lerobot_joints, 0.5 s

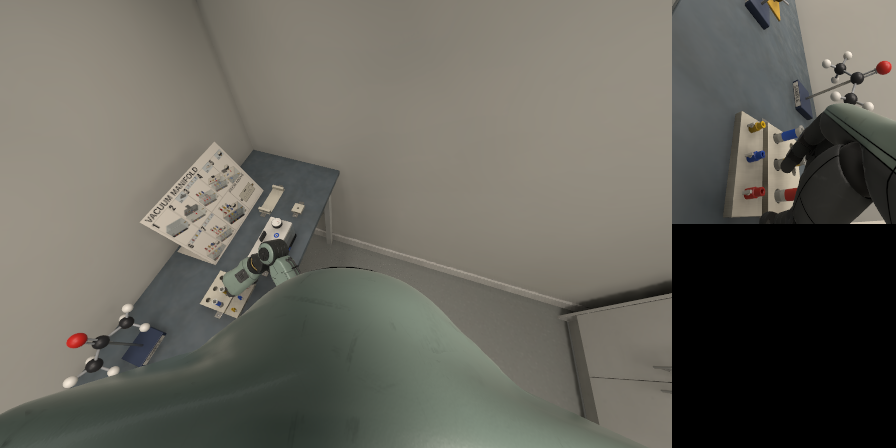R joints -38 -4 107 45 -86 -102, 308 371 927, 23 36 -90, -73 68 9, 31, tips 19 21 148, 20 91 150, 8 52 89, -13 49 79. Torso joints 784. Base. Camera 98 6 1749, 52 5 -86, 9 -100 0
{"j1.pos": -38.0, "j2.pos": -3.7, "j3.pos": 107.0, "j4.pos": 45.1, "j5.pos": -85.9, "j6.pos": -102.4, "grip.pos": 27, "thumb_x.pos": 18.8, "thumb_y.pos": 21.2, "thumb_z.pos": 148.2, "index_x.pos": 19.9, "index_y.pos": 90.6, "index_z.pos": 149.9, "middle_x.pos": 8.3, "middle_y.pos": 52.0, "middle_z.pos": 89.3, "ring_x.pos": -13.4, "ring_y.pos": 48.9, "ring_z.pos": 79.1, "t1.pos": 784.4, "forward.pos": 0.0, "left.pos": 0.0, "turn_left.pos": 0.0}

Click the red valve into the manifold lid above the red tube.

{"j1.pos": -38.4, "j2.pos": -5.1, "j3.pos": 104.6, "j4.pos": 44.3, "j5.pos": -81.6, "j6.pos": -102.9, "grip.pos": 18, "thumb_x.pos": 19.5, "thumb_y.pos": 28.0, "thumb_z.pos": 148.3, "index_x.pos": 20.0, "index_y.pos": 82.6, "index_z.pos": 149.9, "middle_x.pos": 8.3, "middle_y.pos": 52.0, "middle_z.pos": 89.5, "ring_x.pos": -13.3, "ring_y.pos": 48.8, "ring_z.pos": 78.9, "t1.pos": 784.4, "forward.pos": -0.1, "left.pos": 0.0, "turn_left.pos": 0.0}
